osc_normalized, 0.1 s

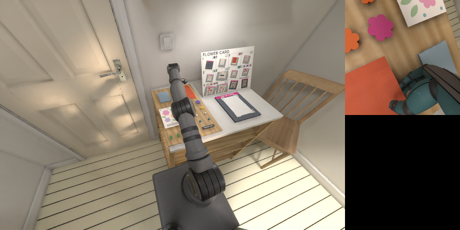R 641 -121 34, 29 -67 -68, -10 68 -72, 22, tips 13 22 104, 18 57 106, 4 57 105. Base. Head -18 50. Camera 13 135 579, 61 -20 -77, -31 -95 0

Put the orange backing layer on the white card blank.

[0.000, -0.010, 0.004, -0.031, -0.006, -0.018, 0.43, 0.000, 0.000, 0.000, 0.000, 0.000, 0.000, 0.000, 0.000, 0.000, 0.000, 0.000, 0.000, 0.000, 0.000]
